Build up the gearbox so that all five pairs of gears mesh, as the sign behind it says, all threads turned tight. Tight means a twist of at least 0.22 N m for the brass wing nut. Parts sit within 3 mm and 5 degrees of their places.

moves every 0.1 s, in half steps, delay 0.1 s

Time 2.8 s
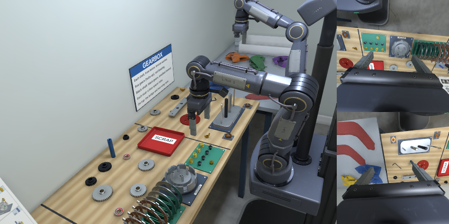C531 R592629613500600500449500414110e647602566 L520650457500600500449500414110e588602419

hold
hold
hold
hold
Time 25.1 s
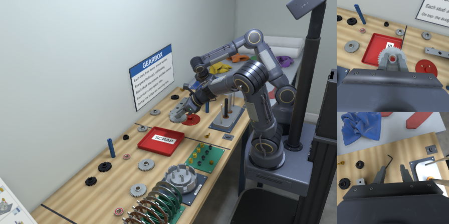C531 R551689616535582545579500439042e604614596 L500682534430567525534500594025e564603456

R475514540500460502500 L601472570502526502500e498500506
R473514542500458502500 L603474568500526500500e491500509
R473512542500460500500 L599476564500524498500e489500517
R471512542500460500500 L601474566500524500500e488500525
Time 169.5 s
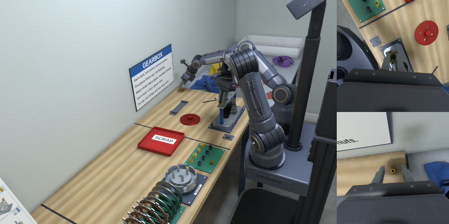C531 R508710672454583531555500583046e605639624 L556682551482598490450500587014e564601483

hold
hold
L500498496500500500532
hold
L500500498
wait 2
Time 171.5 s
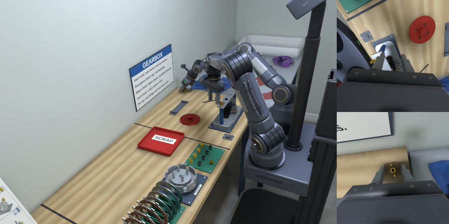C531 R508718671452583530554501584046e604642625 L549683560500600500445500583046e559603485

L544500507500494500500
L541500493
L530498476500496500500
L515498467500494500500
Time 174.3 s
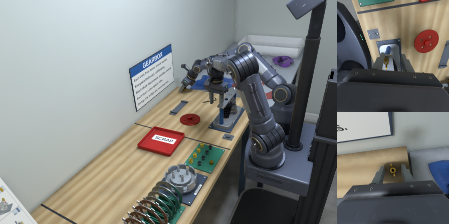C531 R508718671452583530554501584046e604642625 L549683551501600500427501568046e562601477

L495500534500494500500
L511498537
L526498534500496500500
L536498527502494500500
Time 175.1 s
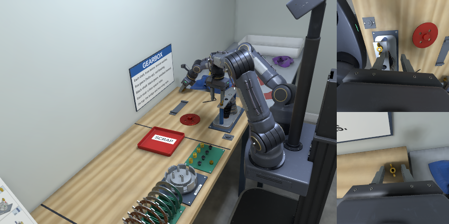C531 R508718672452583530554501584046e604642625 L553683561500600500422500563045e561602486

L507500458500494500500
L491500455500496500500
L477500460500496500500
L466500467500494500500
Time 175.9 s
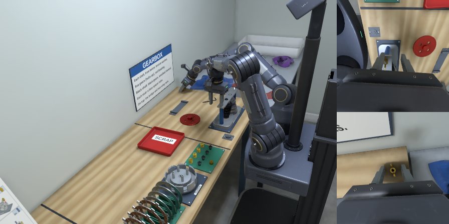C531 R508718671452583530554501584046e604642625 L548683550500600500418500557046e562601477

L491500535502494500500
L509498539
L524498534500496502500
L534498529500494502500
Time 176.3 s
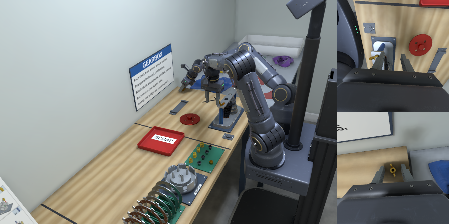C531 R508718671452583530554501584046e604642625 L546683557501600500416501554046e560602483

L539498515502494500500
L538498497502494498500
L532498478
L523498468500496500500
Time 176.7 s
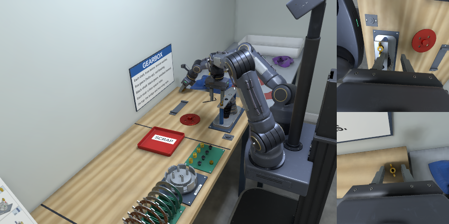C531 R508718672452583530554501584046e604642625 L552683560500600500414500551045e562602485

L509500459500496500500
L495500456
L481500458
L469500466
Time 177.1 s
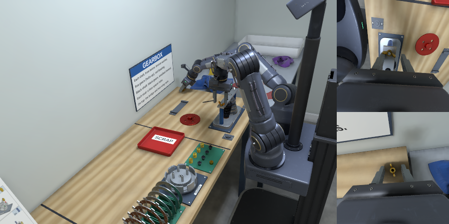C531 R508718672452583530554501584046e604642625 L555683554500600501413500549046e564601479

L483502481
L522504502
L541504513
L529502508
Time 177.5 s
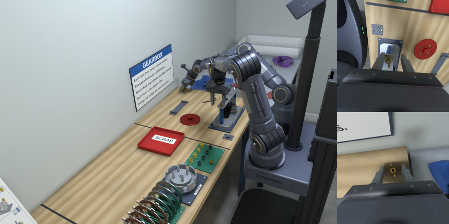C531 R508718671452583530554501584046e604642625 L553684550500600500413500549046e564600476

hold
hold
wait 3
R500498496
hold
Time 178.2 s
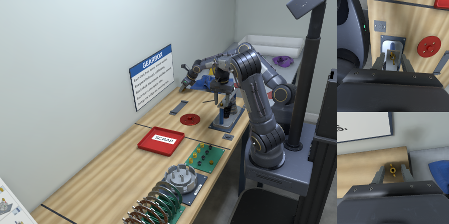C531 R508718671452583530554501584046e604642625 L556684551500600500413500549046e564600477

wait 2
L502500498500500500460
L502500498500500500460
L502500498500500500460
hold
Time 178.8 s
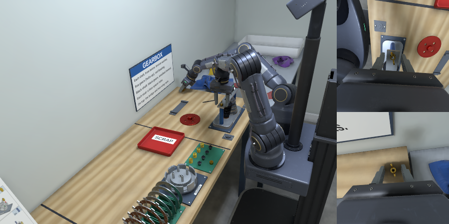C531 R508718671452583530554501584046e604642625 L556684551500600500413500549043e564600477

L500498498500500500464
hold
hold
hold
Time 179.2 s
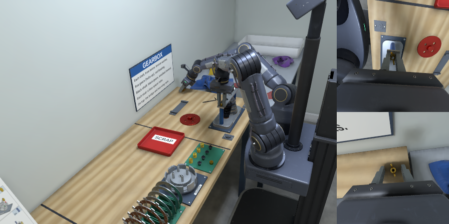C531 R508718671452583530554501584046e604642625 L556684551500600500413500549015e564600477

L500498498500508500500
L500498498500524500500
L500498498500536500500
L500498498500540500500
L500498498500540500500
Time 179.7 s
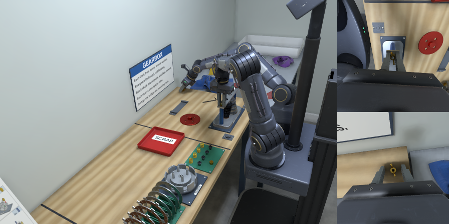C531 R508718671452583530554501584046e604642625 L556684551500600500421500561015e564601477

L500498498500540500500
L500498498500542500500
L500498498500542500500
L500498498500542500500
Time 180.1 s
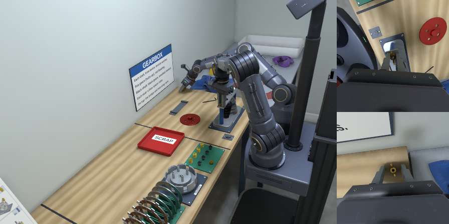C531 R508718671452583530554501584046e604642625 L556684551500600500441500581015e563601477

L500498498500540500500
L500498498500540500500
L500498498500540500500
L500498498500542500500
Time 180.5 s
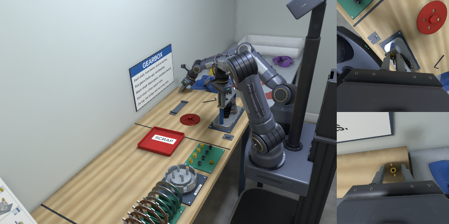C531 R508718671452583530554501584046e604642625 L556684551500600500466500594015e561601477

L502498498502540500500
L502498498502540500500
L502498498500542500500
L502498498500538500500
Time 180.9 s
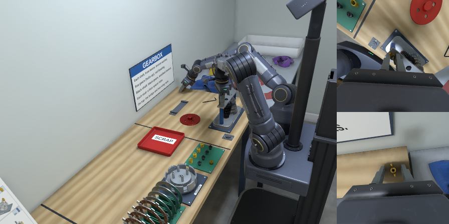C531 R508718671452583530554501584046e604642625 L556684552500600500497500600015e560602476

L502498498500528500500
L502498498500518500500
L502498498500516500500
L502498498500496500500
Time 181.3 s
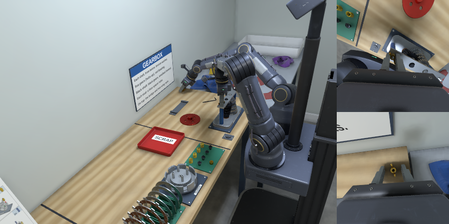C531 R508718671452583530554501584046e604642625 L556684552500600500512500599015e559602476

hold
hold
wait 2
R502498498500500500460 L500498498500498500535
R502494496500500500460 L500494498
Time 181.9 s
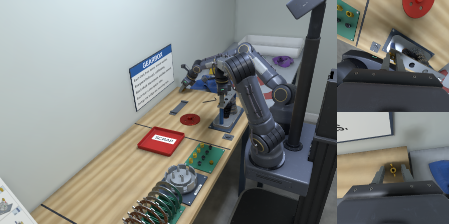C531 R508718671452583530554501584046e604642625 L556684552500600500511500599015e559602476

R509474491500502500460 L500474498
R520452479500504500463 L494452494500500502500
R541440457500508500500 L471446482501504510500
R561446434500510500500 L446452468503508518500
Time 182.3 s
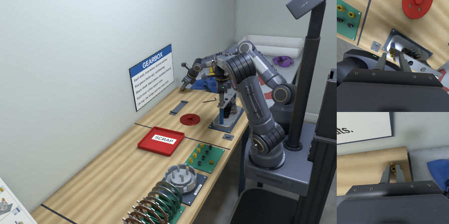C531 R510713670453583531555501583008e606638624 L556680551500600500511500599043e560602475

R572452423500512500500 L435466463504510526500
R576456420500514500500 L435480463506512533500
R576460422500516500500 L438488467505514535500
R576460420500516498500 L440492467505514535500
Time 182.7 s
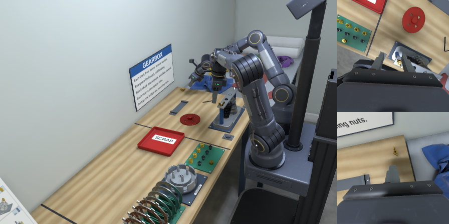C531 R523703656455582535562501578000e617620614 L544672545483599504517499598050e564601466

R578460420500516498500 L440494467507514535500
R576460420498516498500 L442496468510514533500
R576460422498516500500 L444496470510512531500
R576458422500516500500 L444496470508512529500
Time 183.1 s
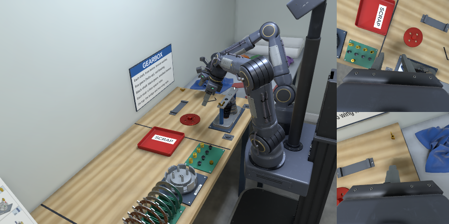C531 R539695640460583539570501571000e629608601 L531671539461592511528500596050e570600457

R578458420500516500500 L452496474506510523500
R576458420500516498500 L463498479507506517500
R576460420498514498500 L481500487
R576460420498514498500
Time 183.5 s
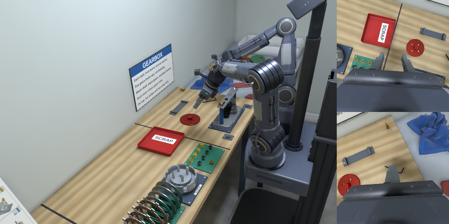C531 R554687624464582544578501563000e644602591 L521671534448583519534500594050e574601451

R576460422500514500500
R578460420500514500500
R576464422500512498500
R570472429498510498500
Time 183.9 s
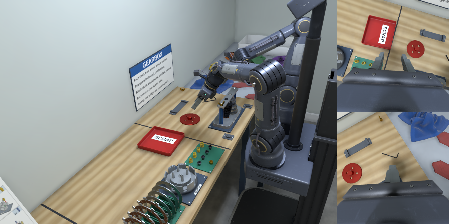C531 R570679608468582547584501555000e661602584 L520671533447583519534500594050e575601450

R550494448498508498500
R533510462
R515514481 L500498500
hold
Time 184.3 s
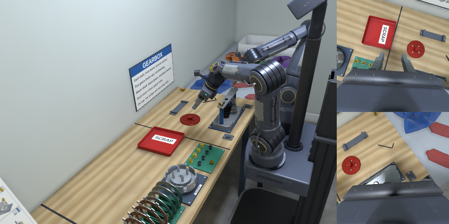C531 R581678596471583548587501550000e671604581 L521671533447583519534500594050e575601450

hold
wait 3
R500500500
hold
hold
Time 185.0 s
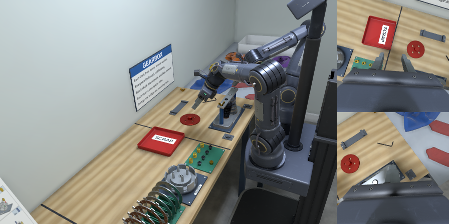C531 R581678596472583548586500550000e671604581 L520671533447583519534500594050e575601450

hold
R487490515500498500534
R467482534
R446492556500494500500
R433508569500490500500
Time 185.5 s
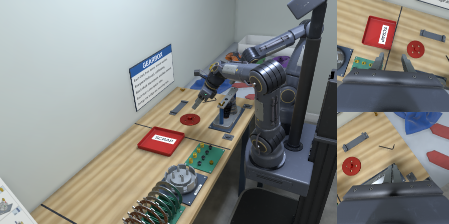C531 R577676601471583548586500551010e669603582 L521671533447583519534500594050e575601450

R428520577502488500500
R424526578502486502500
R426530577502486502500
R426532577500484502500
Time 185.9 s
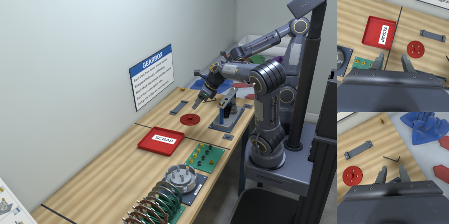C531 R562681616467583545581500558034e655601586 L520671533447583519534500594050e575601450

R426530577500484502500
R424532578500484502500
R426532575502484500500
R426532575502482500500
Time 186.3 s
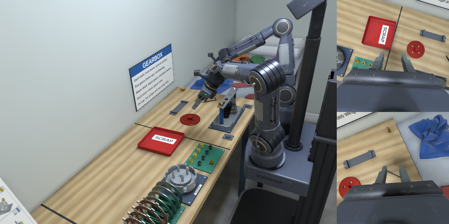C531 R547688632463583541575501567034e639603594 L520671533447583519534500594050e575601450

R426532577502482502500
R426530577500484502500
R426530575500484502500
R424532576500484502500
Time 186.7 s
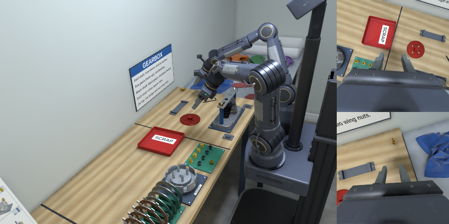C531 R531694648458583536566500575034e625610604 L520671533447583519534500594050e575601450

R426532573502486502500
R426534573502486502500
R433536567502488502500
R441538562500490502500
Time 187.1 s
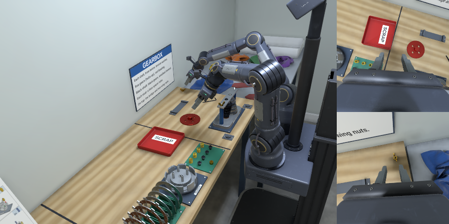C531 R516702663454583532558500581034e613624616 L520671533447583519534500594050e575601450

R457536543500492500500
R474532524
R487518507
hold
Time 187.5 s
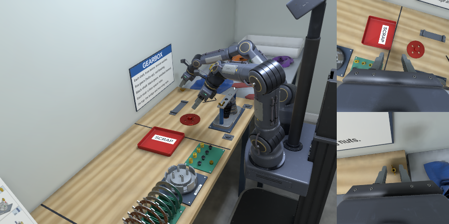C531 R508710671453583530554500584034e604638623 L520671533447583519534500594050e575601450

R502498500
hold
hold
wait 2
R500496496
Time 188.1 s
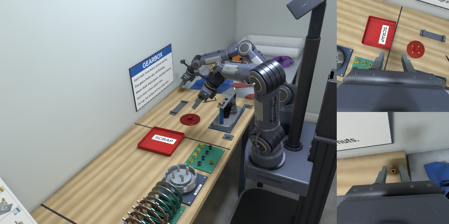C531 R508710672453583530555500584034e604638623 L520671533447583519534500594050e575601450

hold
hold
hold
R502522500
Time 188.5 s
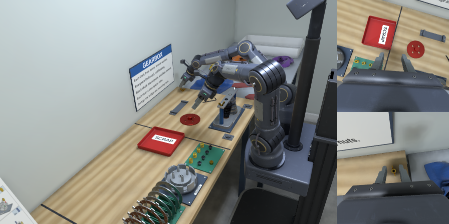C531 R508710671453583530555500584034e604638623 L520671533447583519534500594050e575601450

R504542500
R504544500
R502526498
R500510498
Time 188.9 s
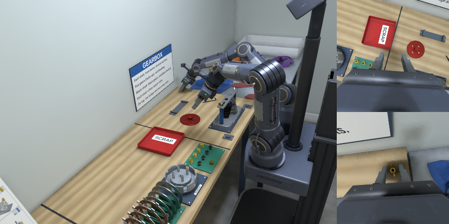C531 R508717672453583530555500584034e603640624 L520671533447583519534500594050e575601450

hold
hold
hold
R502498498500500500466
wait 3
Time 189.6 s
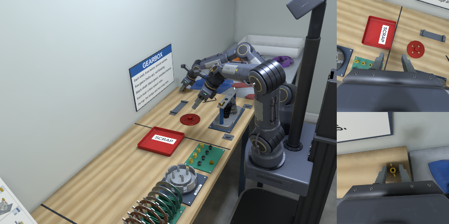C531 R508718671453583530555500584027e603641624 L520671533447583519534500594050e575601450

hold
hold
hold
hold
R509474491502502500500
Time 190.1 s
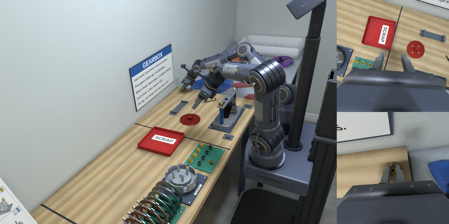C531 R508718671453583530555500584015e603641624 L520671533447583519534500594050e575601450

R520452479502506500500
R541438457500508500500
R561446434498510500500
R574452423500512500500
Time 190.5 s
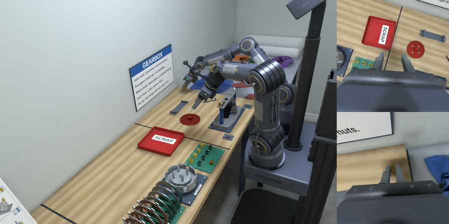C531 R514709666454583533558500582015e607633620 L520671533447583519534500594050e575601450

R576456420500514500500
R576458420500514500500
R576460420498516500500
R578460420498516498500
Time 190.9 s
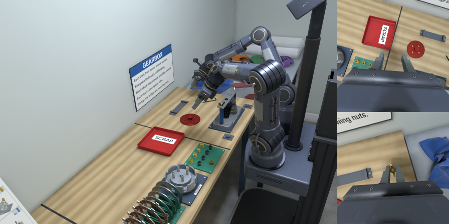C531 R529700650457582537565500576015e618615609 L520671533447583519534500594050e575601450

R578458420500516498500
R576458420500516498500
R576460420500516500500
R578460420498516500500
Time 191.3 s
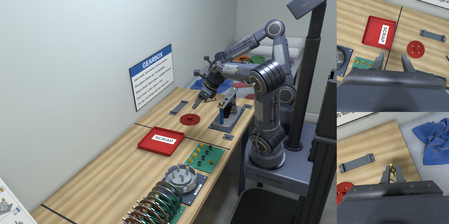C531 R545692634462583541574500568015e631605597 L520671533447583519534500594050e575601450

R578460420500516500500
R576458420500514498500
R574460421500514498500
R576460420498514498500
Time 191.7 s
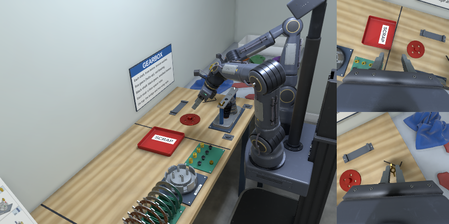C531 R562683616467582546581500559015e652601587 L520671533447583519534500594050e575601450

R576460420498514500500
R574464421500512500500
R568472429500510498500
R552492444
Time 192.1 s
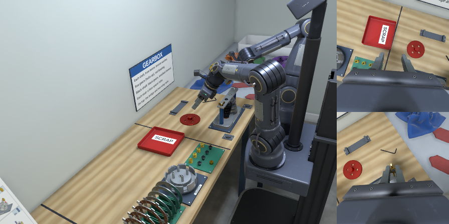C531 R575677602470582548585501552015e665602584 L520671533447583519534500594050e575601450

R533510464498504498500
R515514483
hold
R500500498
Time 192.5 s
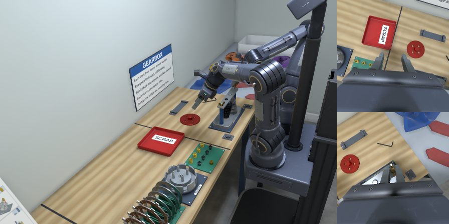C531 R581678596472583548587500550015e670604583 L520671533447583519534500594050e575601450

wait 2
R500502498
R500504498
R500508498
R500510498
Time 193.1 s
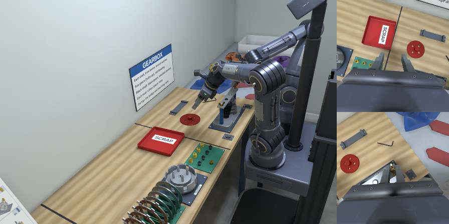C531 R581679596472583548587500550015e670604583 L520671533447583519534500594050e575601450

R500512500
R502512500
R502508498
hold
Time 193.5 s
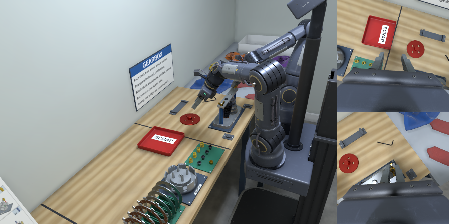C531 R581681596472583548587500550015e668604583 L520671533447583519534500594050e575601450

hold
R500500498500500500532
hold
hold
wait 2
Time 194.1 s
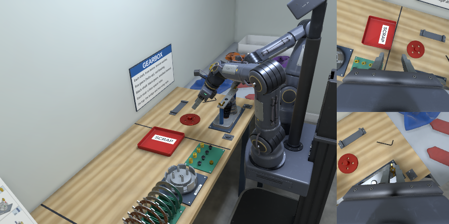C531 R581682596472583548587500550015e668603583 L520671533447583519534500594050e575601450

hold
R502498500
hold
R502498504496500498500
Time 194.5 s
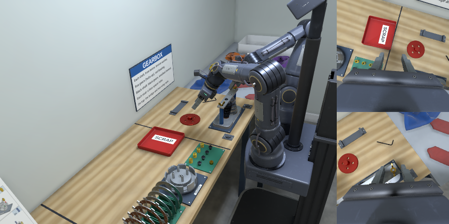C531 R581682596472583548587500550046e668603583 L520671533447583519534500594050e575601450

R503500518485496491500
R506502533475494486500
R513502537471494484500
R520502534473494484500
